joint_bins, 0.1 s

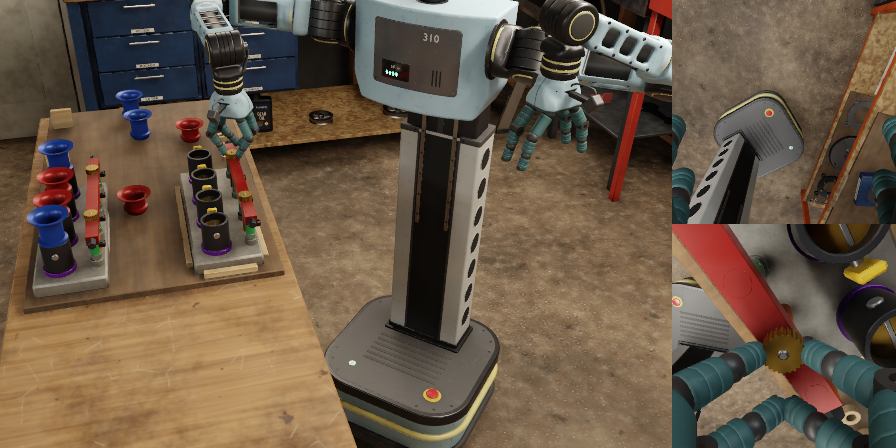R joints 103 75 -101 124 -84 93 -54, 375 -290 981, -7 -2 -100, 22 -97 0, 17, tips 18 -17 130, 19 17 131, -19 5 126, -19 -5 127. L joints 126 82 -95 117 -71 114 9, 355 352 1133, 0 0 -100, 87 -50 0, 112, tips 19 66 131, 19 -66 131, -19 -66 131, -19 66 131. Torso joints 696. Base. Camera 1500 612 1702, -73 -42 -54, -50 86 1

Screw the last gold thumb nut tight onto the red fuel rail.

130 128 126 128 130 125 173 6 128 128 128 128 128 128 128 128 128 128 128 128 128 128 128 128 128 128 128 255 128 128 128 128 128 128 128 128 128 128 128 128 128 128 128 128
